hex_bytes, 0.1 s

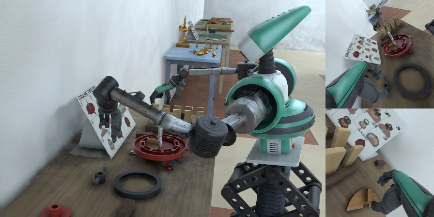R 10 615 1901, -10 99 10, -99 -9 -11, 52, tips 15 13 124, 24 80 125, 6 80 125, -10 40 65, -22 40 59. L -143 484 1133, 0 100 0, 1 0 -100, 33, tips 16 -23 124, 23 -71 125, 7 -70 126, -10 -41 66, -21 -39 60. Base. Camera 697, 1 32 95, 100 -4 0

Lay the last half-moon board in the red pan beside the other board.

8088027FF86877396877080080080080080080080080080080080080080A7F380B800800800800800800A7F800800800800800800800800800800800800800800800800800800
